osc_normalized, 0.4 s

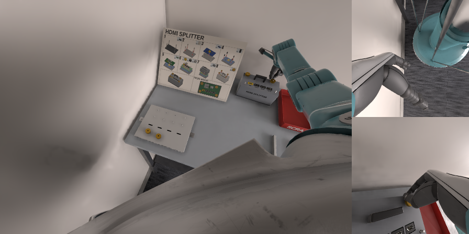R 401 -751 952, 0 0 -100, -3 -100 0, 0, tips 22 45 121, 16 57 124, 6 43 69. L -22 256 644, -71 0 -70, -70 3 71, 96, tips 15 12 123, 21 -106 124, 4 -106 125. Base. Head -26 57. Camera 95 -30 1480, 49 -23 -84, -43 -90 0

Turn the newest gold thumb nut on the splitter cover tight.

[0.014, -0.005, 0.014, -0.005, -0.008, -0.006, 1.00, -0.003, 0.040, -0.001, 0.000, 0.000, 0.000, 0.000, 0.000, 0.000, 0.000, 0.000, 0.000, 0.000, 0.000, 0.000, -1.00, 0.000, 0.000, 0.000, 0.000, 0.000, 0.000, 0.000, 0.000, 0.000, 0.000, 0.000, 0.000, 0.000, 0.000]
